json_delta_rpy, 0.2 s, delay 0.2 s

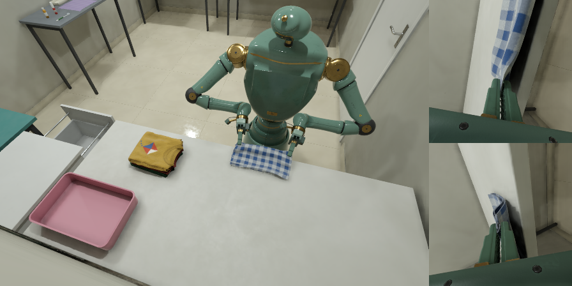R 413 -130 36, 93 16 -33, -33 1 -94, 4. L 411 132 34, 94 -14 -32, -32 1 -95, 4. Base. Camera 1147 4 964, -59 -22 -78, -31 95 -3

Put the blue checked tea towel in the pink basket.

{"right": {"position": {"x": 14.4, "y": 0.1, "z": 16.9}, "rotation": {"roll": -0.1, "pitch": 3.7, "yaw": 0.2}, "grip": 0.00}, "left": {"position": {"x": 14.2, "y": 0.1, "z": 16.6}, "rotation": {"roll": -0.1, "pitch": 3.7, "yaw": 0.5}, "grip": 0.00}}
